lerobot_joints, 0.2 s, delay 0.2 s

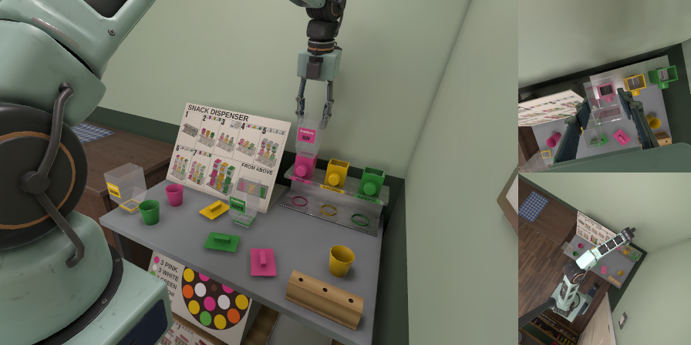R joints -9 47 -34 64 30 67 -24, 687 -94 299, 18 1 -98, 0 -100 -1, 57. Torso joints 388. Base. Camera -32 -270 506, 80 37 -48, 45 -89 5
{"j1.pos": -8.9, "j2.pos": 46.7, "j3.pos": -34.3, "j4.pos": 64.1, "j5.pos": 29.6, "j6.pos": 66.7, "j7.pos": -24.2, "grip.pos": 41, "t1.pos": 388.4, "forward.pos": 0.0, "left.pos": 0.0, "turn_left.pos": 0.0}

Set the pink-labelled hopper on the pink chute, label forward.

{"j1.pos": -8.9, "j2.pos": 46.7, "j3.pos": -34.3, "j4.pos": 64.1, "j5.pos": 29.6, "j6.pos": 66.7, "j7.pos": -24.2, "grip.pos": 51, "t1.pos": 388.4, "forward.pos": 0.0, "left.pos": 0.0, "turn_left.pos": 0.0}
